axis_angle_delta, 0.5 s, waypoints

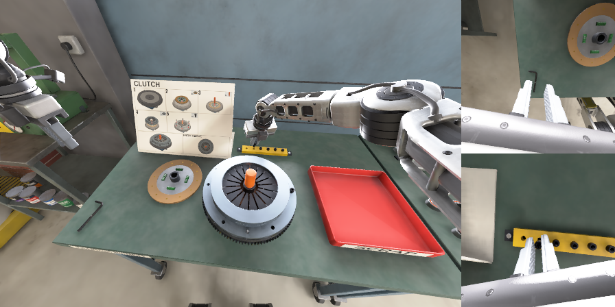R 627 -103 54, 28 7 -96, 20 -98 -1, 12. L 419 420 232, 0 0 -100, -34 -94 1, 22. Base. Head 0 45. Camera 121 0 490, 71 0 -71, 0 -100 0

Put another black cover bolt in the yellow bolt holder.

right position: 0.1 0.1 -0.7; rotation: -0.22 -0.76 0.61 0.2; gripper: 0.0
left position: 0.0 0.0 0.0
base: 0.0 0.0 0.0
